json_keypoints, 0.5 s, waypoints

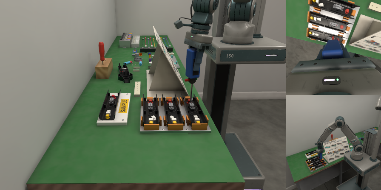R 432 -299 188, 5 -13 -99, -94 -34 0, 42. Base. Camera 1287 -482 446, -91 -1 -40, 0 100 -1
{"arm": {"points": [425.9, -283.2, 306.4, 461.1, -288.4, 187.7, 402.9, -309.4, 187.5]}, "base": [0.0, 0.0, 0.000]}

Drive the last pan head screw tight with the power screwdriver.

{"arm": {"points": [426.1, -283.1, 298.4, 456.3, -290.2, 179.6, 407.6, -307.6, 179.5]}, "base": [0.1, 0.0, 0.000]}
